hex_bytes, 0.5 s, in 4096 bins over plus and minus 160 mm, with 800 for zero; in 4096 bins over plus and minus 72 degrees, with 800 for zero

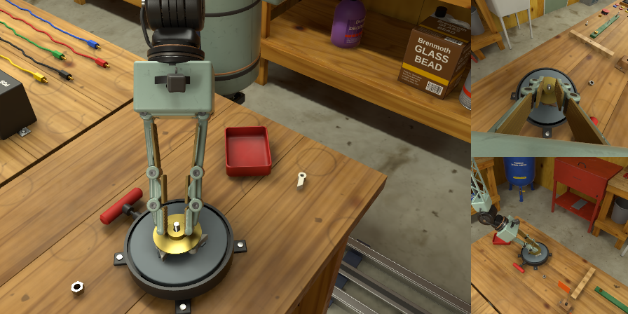R -97 569 440, 0 71 -71, -100 0 1, 29. Camera 660, 0 70 71, 100 1 0

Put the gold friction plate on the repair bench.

8BA62855A8347FF7CEFFF
